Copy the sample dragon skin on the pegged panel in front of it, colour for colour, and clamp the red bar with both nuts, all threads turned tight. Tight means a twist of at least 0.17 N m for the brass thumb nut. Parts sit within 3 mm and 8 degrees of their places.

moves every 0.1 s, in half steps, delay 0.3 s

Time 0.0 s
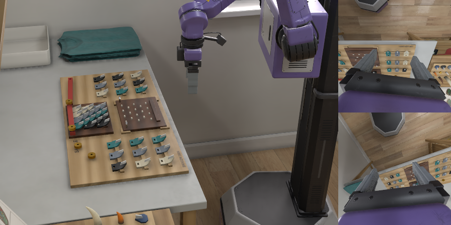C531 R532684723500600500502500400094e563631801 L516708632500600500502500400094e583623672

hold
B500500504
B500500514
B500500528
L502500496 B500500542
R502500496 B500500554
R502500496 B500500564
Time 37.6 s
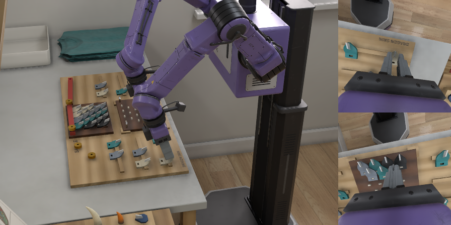C531 R482755672528596507521500402003e493651729 L498758608529595507523500403019e538642599

hold
R500504500 L500502500499500503497
hold
R500500500500500500515 L500500500500500500485
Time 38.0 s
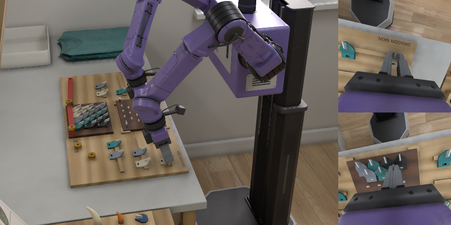C531 R482757672528596507521500402003e492652729 L498760608529596507523500403019e536643599

R500500500500500500513
R500500500
hold
R500492500500500500506 L501490502
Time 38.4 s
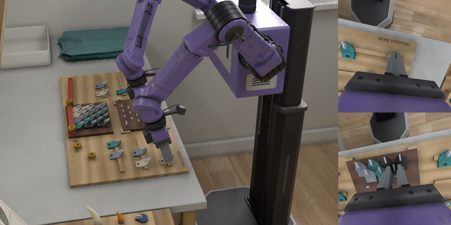C531 R482757672528596506521500402015e492652729 L498760608528596507523500403003e537643599

R500476500 L501470502
R493464511500500500526 L496448517
R478462530 L487434543e523470521
R461470552 L478442575e504474533
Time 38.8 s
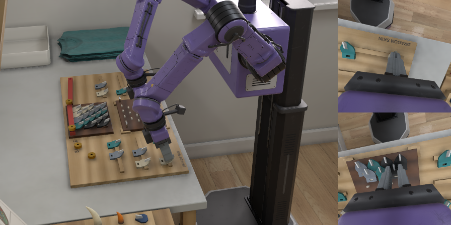C531 R482755672528596507521500402036e493652729 L498757608528596507523500403003e538642599

R446482566 L471466598
R440494574e478498556 L465488611
R438500578 L462498615
R438500578 L462500615
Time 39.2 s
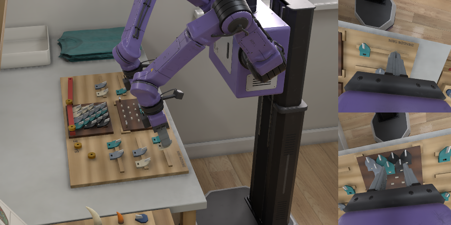C531 R477750679528596506521500402046e492648736 L495748619528596506523499403003e539637605

R439500577 L465500615501502502500
R441500576 L466500617
R439500577 L464500618e457514557
R438500578 L462502617
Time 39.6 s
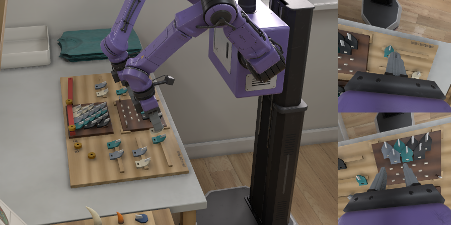C531 R465750693529596506521500402046e489649745 L489748639529596506522499402003e530638616

R438500578 L462502617
R438500575 L463500616
R439500577 L463500616
R439500577e487520543 L463500616
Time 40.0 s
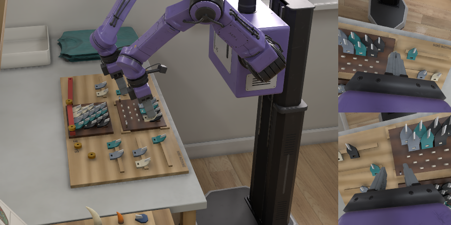C531 R453750708529596506521500402046e486650753 L482748662529596505521499402003e523641627

R439500577 L463500616
R438504575 L465508608503502501500
R440508574 L470522596e468548555
R450518564 L479534569e468550532
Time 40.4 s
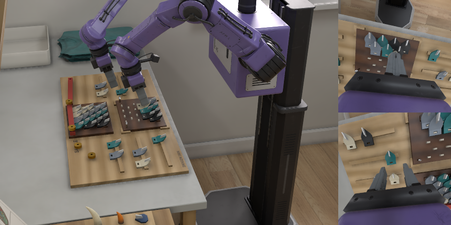C531 R442750722529596506521500402046e484653761 L475748683529596505521499402003e517646640

R465528543 L486536539e474542511
R481528523 L492528514e483526499
Le491512496
R498506501
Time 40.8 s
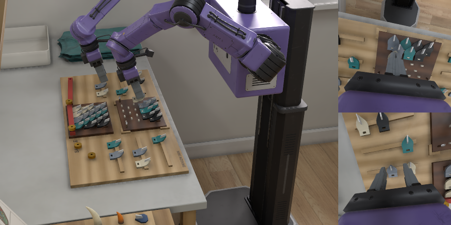C531 R434753732529596506521500402046e481658765 L472753694529596506520500402003e511654647

hold
hold
R500500500 L500502500
R500504500500500500480
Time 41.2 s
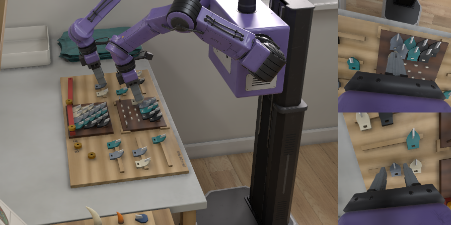C531 R433756733528596506521500402046e480659765 L472755694528596506521500402003e510655647

R502514499500502500500 L502504499
R503522501500502500477 L500506500
R502522499 L500510500
R500516500 L500512500
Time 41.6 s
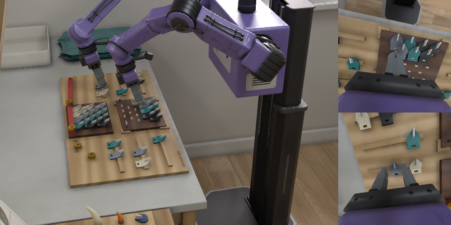C531 R433756733528596506521500402026e480660765 L472755694528596506521500402003e510656647

R500510500 L500512500
hold
hold
hold
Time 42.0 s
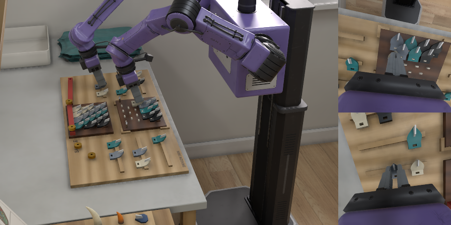C531 R434760733529596506520500402018e479661764 L472757694529596506521500402003e510657647

R500500500500500500482 L500502500500500500514
hold
hold
hold
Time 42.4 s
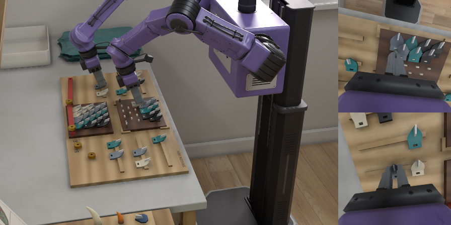C531 R434760733528596506520500402003e479662764 L472757694528596506521500402017e509657647

R500488500 L502492499500500500505
R502468499 L502476499
R511448487 L506464487500500500524
R530434465 L514460466
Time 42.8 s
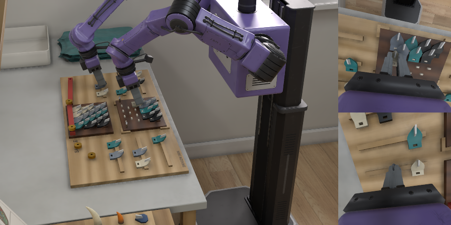C531 R434760733529596506520500402002e479661764 L472757694529596506521500402021e509657647

R553442437e526454489 L525470438
R570464415 L533482412
R581486403 L537494395
R585498398 L538498390e531468425
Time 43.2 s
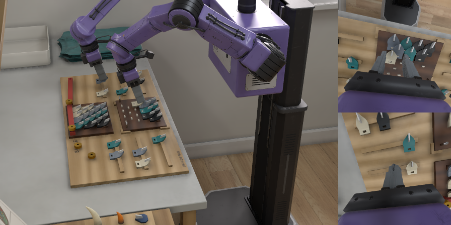C531 R439749726528596506520500402002e483654763 L474751687528596506521500402045e513651643

R585500398 L540500389e536472424
R585500398 L542500389e537474426
R587500397 L542500389e540476431
R587500397 L541500388e543478432
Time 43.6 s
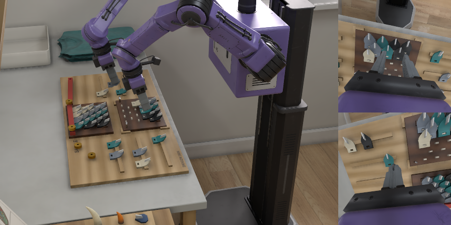C531 R452748710528596507520501402002e487649756 L480751670528596507521501402045e518645630

R579508407 L541504391e543486436
R567522421497498499500 L538510394e540492438
R547532443 L531518413
R527534467 L520528441
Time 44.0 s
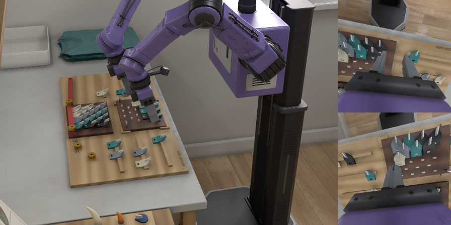C531 R467748692528596507520501402002e490647745 L487751651528596507521501402045e526641618

R509526488 L510526470
R502516499 L504518488
hold
hold
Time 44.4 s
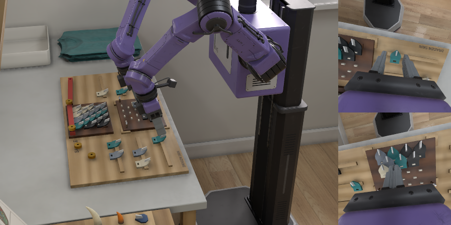C531 R474754685529596506521500402002e490649739 L492755639528596507521501402045e529641611

hold
hold
R500502500 L498510501500500500480
R502504499 L500520500500498500473
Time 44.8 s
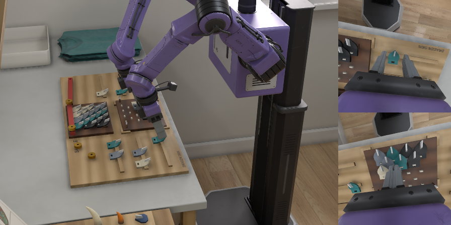C531 R474755685528596506521500402002e490650739 L492756638529596506521500402045e529642611

R502508499 L500524500
R500512500 L500520500
R500512500 L500512500
R501512502 L501508502
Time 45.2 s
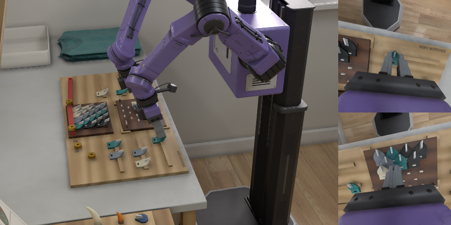C531 R474756685528596506521500402002e490650739 L492759638529596506521500402018e527643611

hold
L500500500498500501497
L500500500
R500500500502500499514 L500500500500500500484
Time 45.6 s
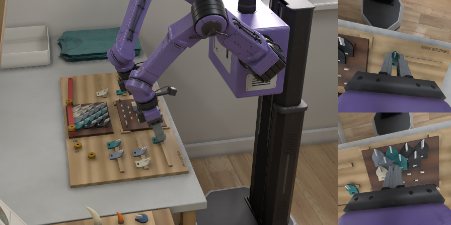C531 R474757685528596506521500402002e489651738 L492760638529596506522500402017e526644611

hold
hold
hold
R500498500500500500505 L500498500
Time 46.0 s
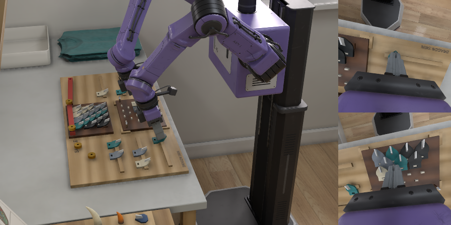C531 R474757685529596506521500402016e489651738 L492760638528596506522500402003e526644612

R500484500 L501480502
R500470504500500500524 L500458504
R500462526 L494442518
R498464550 L487440532
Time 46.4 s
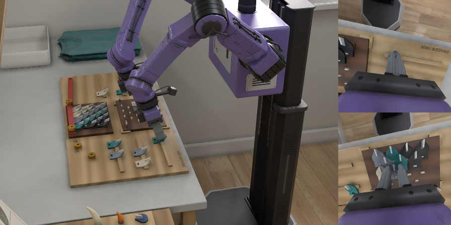C531 R474757685529596506521500402021e489651738 L492759638529596506522500402002e526643612

R494476579 L476456552e499490524
R493488596 L471476567e480502533
R492498606e506478578 L469492575e468510540
R493500607e507480580 L467498576e466512544
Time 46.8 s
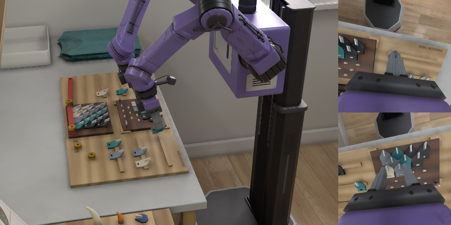C531 R474751692529596506521500402045e491645745 L490749643528596506522500402002e530639614

R494500609e510484578 L467498576e466514544
R494500609e514484576 L467500576501502502500
R494500609e517488574 L467500576
R494502609 L467504576
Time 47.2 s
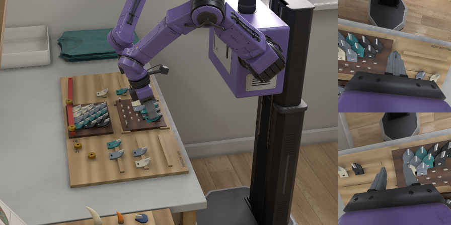C531 R472750711529596506521500402045e493642759 L484748656529596506521499402002e524641622

R493506607 L469514573
R494514602 L471528564
R495524576 L482534544
R496530547 L490532522
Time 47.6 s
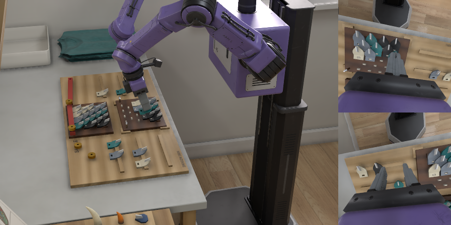C531 R471751732529596506521500402045e496640772 L478750671529596506521500402002e518645631

R498524520 L497520507
hold
hold
L500500500
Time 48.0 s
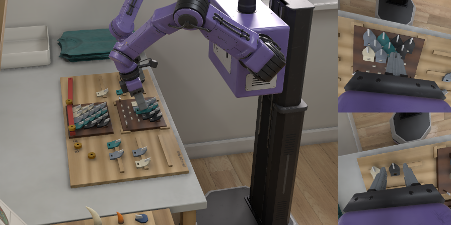C531 R470755740529595506521500402045e496641777 L476755676528596506521500402002e514649635

hold
R500502500500500500480
R500510500 L500502500
R500518500500500500491 L500504500
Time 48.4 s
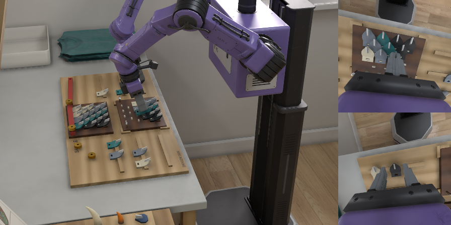C531 R470756740529596506521500402043e496641777 L476755676528596506521500402002e514649635

R500522500e488514503 L500508500
R500520500e489512502 L499510498
R500512500 L499512498
R500508500 L500512500
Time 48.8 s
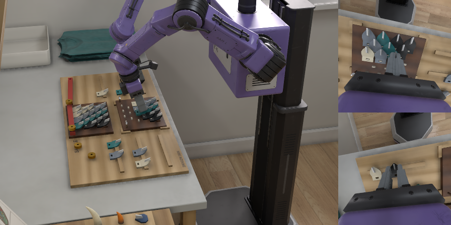C531 R470758740529596507521500402018e494643776 L476756676528596506521500402002e514650635

hold
R500502500500500500497
hold
R501498502500500500484 L503500501500500500514
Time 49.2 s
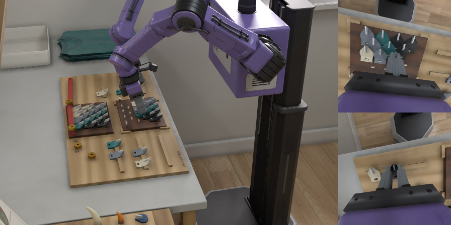C531 R470760740529596506521500402018e493644776 L475757676528596506521500402002e513651636

hold
R500500500
L500500500
R500496500 L499498498500500500506
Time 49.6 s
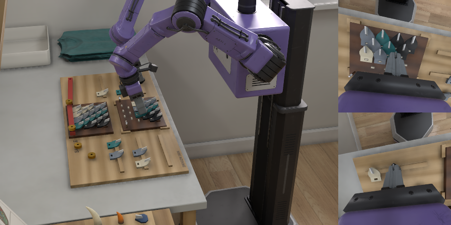C531 R470760741529596506521500402002e493644776 L476758676528596506521500402016e513651636

R502478499 L499484498
R503458493 L500470496500500500523
R503440467 L503462477
R506436438 L504466449
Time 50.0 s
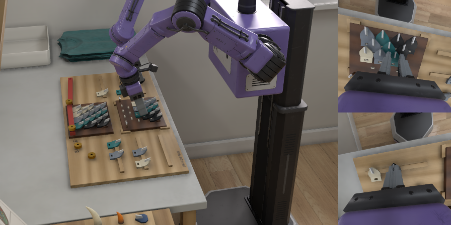C531 R470759741529596506521500402002e494643777 L476757675528596506521500402022e513650636

R509454403500500500500e502484450 L506478414
R513478379e486496431 L506488391e524486432
R513494368e478508418 L508498380e525492426
R513500365e479514412 L507500378e526496428
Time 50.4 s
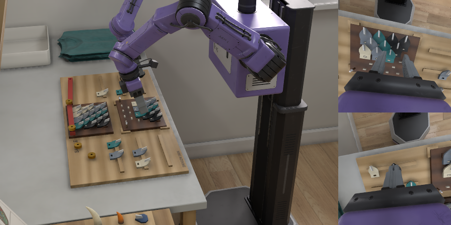C531 R471749732528596507521500402002e498639772 L476751668528596506521500402045e517646630

R514502367e482518410 L507500378
R516502366e485522411 L508498380
R513502365e488526409 L509500377499502498500
R513500365e493530408 L509500377
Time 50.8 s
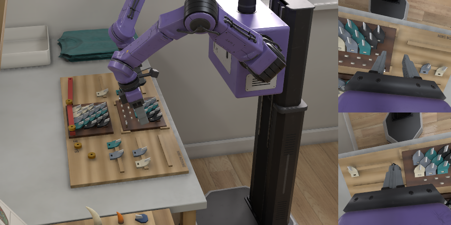C531 R474748706529596507521501402002e494641757 L477751644528596506521500402045e522645617

R513500365e497534408 L509500377
R513504368e501540410 L508502380
R513516384e499546418 L507506385
R511530407e498548431 L506514395
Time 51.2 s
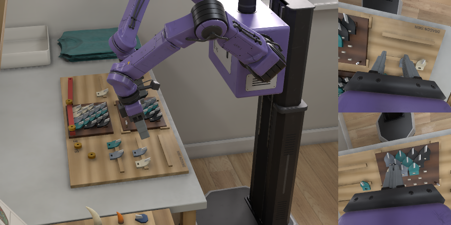C531 R476748682529595507521501402002e492646740 L479751622528596506520500402045e527646606

R505536443e497540453 L505522424
R501534471e496528474 L502528454
R499522491e496514490 L502522480
Re498506497
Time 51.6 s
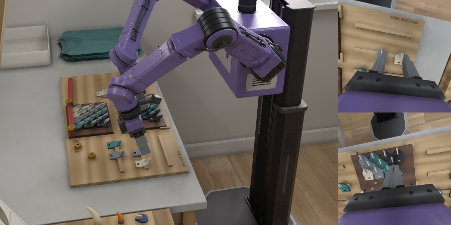C531 R478753667529595507521501402002e492654727 L480753605529596506520501402045e531649598

hold
hold
L500500500
L500502500500500500480
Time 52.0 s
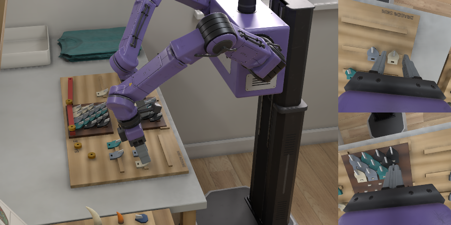C531 R478755666529596506521500402002e492656726 L480755604529596506520500402045e530651597

R498502501 L499510503500496500500
R498506501 L499520503500494500478
R498510501 L499524503500494500500
R500512500 L498520501
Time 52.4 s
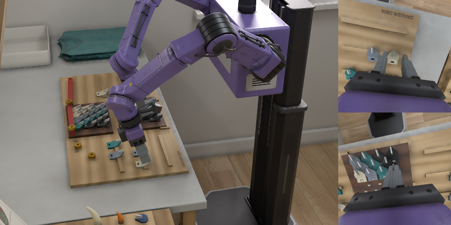C531 R478755666529596506521500402002e492656726 L480756604529596506521500402018e530651597

R500512500 L500512500
R500510500 L500506500
hold
R500504500 L501502502500500500497
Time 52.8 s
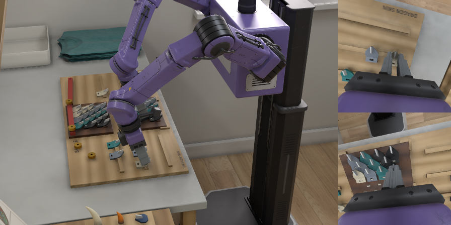C531 R478757666529596506521500402002e491657725 L480760604529596507523500403018e528653597

L501500502500500500497
R500502500500500500514 L500500500500500500485
hold
hold
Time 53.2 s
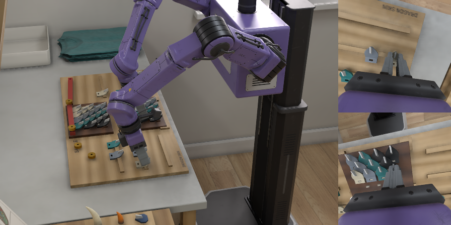C531 R478757666529596506521500402002e491657725 L480760604529596507523500403015e528653597

L500502500
R500490500500500500506 L500490500
R500476500 L501470502
R498464513500500500524 L497448518
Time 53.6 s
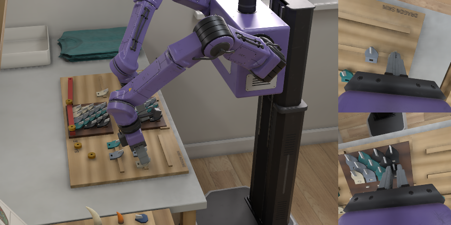C531 R478758666529596506521500402016e491657725 L480760604529596507523500403002e528653597

R497462537 L493434546
R493470572 L488442580
R487482604 L484464608e483478545
R484492627 L482488624e470488551
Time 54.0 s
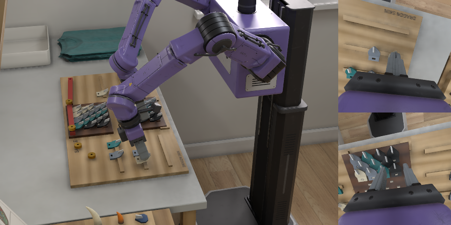C531 R477753668529596506521500402046e492654728 L480753607528596507523500403002e530649599

R484498634500500500500e496462596 L481498629500502500500e465496557
R485500636e500468599 L481500629e463498562
R486500638e505474596 L481500629e464502564
R486500638e508478594 L482500631
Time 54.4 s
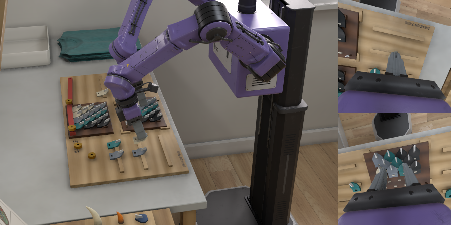C531 R475750688528596506521500402046e492646742 L476748627529596506522499403002e526645608

R486500638e513482593 L481500629
R483500637e516486591 L482500631
R483500637e522490590 L479500630503502501500
R484500639e526494588 L479500630
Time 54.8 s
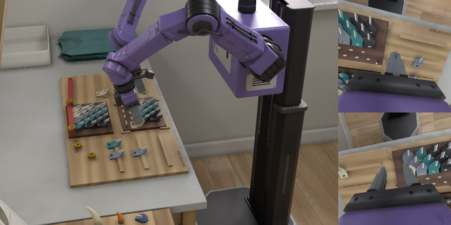C531 R472750712528596505521499402046e493641760 L473748650529596505522499402002e520646621

R486500638e527498587 L481500629
R487504632e528502579 L483508621
R487510621e523506568 L486522603
R489520596e511512549 L488532573
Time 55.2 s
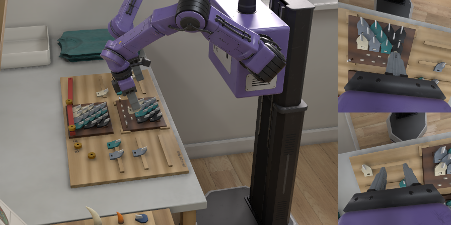C531 R469750739528596505521499402046e497640776 L469748676529596506521500402002e514649634

R492528564 L492534540
R495528534 L495526515
hold
L499504498
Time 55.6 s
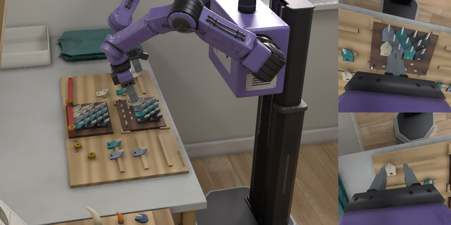C531 R467753754528596505521499402046e500642786 L468753688529596506521500402002e510655644

R501500502
hold
L500500500
R500506500500502500479 L500502500
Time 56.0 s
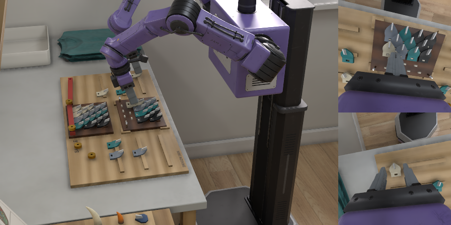C531 R467755755528596506521500402046e499643786 L467755688528596506521500402002e509656644

R500516500 L500504500
R500522500500504500484 L500508500
R498522501 L500510500
R498516501 L500512500
